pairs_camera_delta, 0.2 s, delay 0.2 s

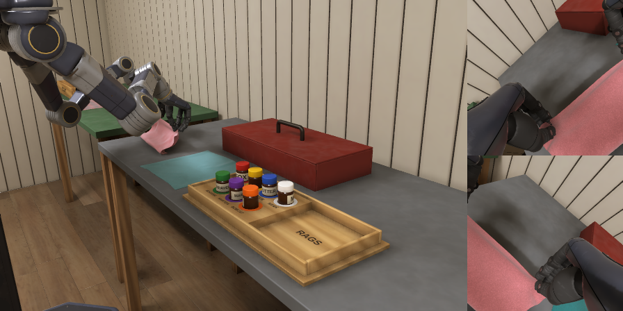R -202 -103 1559, -1 93 38, 76 -23 60, 0, tips 16 37 125, 21 50 126, 4 49 125, -13 47 122, -27 49 109. L -299 -153 1722, 7 97 24, -96 13 -26, 0, tips 16 -35 124, 20 -50 125, 5 -48 125, -13 -47 121, -28 -49 109. Base. Camera 474, -4 -95 -32

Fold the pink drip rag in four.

R: position x=+55 y=+35 z=+41 rotation rx=+0.1 ry=+0.2 rz=-0.2 thumb thumb_x=+1 thumb_y=+19 thumb_z=-7 index index_x=-2 index_y=-10 index_z=-4 middle middle_x=+0 middle_y=-4 middle_z=-3 ring ring_x=+0 ring_y=+1 ring_z=+0 little little_x=+0 little_y=+0 little_z=+0 | L: position x=+52 y=+35 z=+42 rotation rx=+0.5 ry=-0.4 rz=-0.4 thumb thumb_x=+2 thumb_y=-17 thumb_z=-6 index index_x=+0 index_y=+11 index_z=-4 middle middle_x=+0 middle_y=+4 middle_z=-2 little little_x=+1 little_y=-1 little_z=+0 | base forward=+0 left=+0 turn_left=+0.0
